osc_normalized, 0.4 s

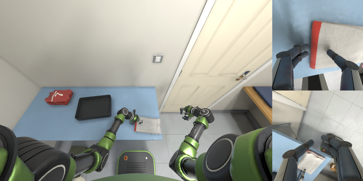R 445 -415 981, 13 5 -99, -86 -50 -14, 19, tips 0 -19 145, 12 17 146, -12 17 147. L 416 -6 855, -3 -19 -98, -10 -98 19, 49, tips 0 34 146, 12 -32 147, -12 -33 147. Base. Head 0 54. Camera 106 -1 1820, 59 0 -81, 0 -100 0

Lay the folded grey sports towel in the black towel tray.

[0.000, 0.000, 0.000, 0.000, 0.000, 0.000, 0.71, 0.000, 0.000, 0.000, 0.000, 0.000, 0.000, 0.000, 0.000, 0.000, 0.000, 0.002, -0.018, 0.000, 0.000, 0.000, 0.22, 0.000, 0.000, 0.000, 0.000, 0.000, 0.000, 0.000, 0.000, 0.000, 0.000, 0.000, 0.000, 0.000, 0.000]
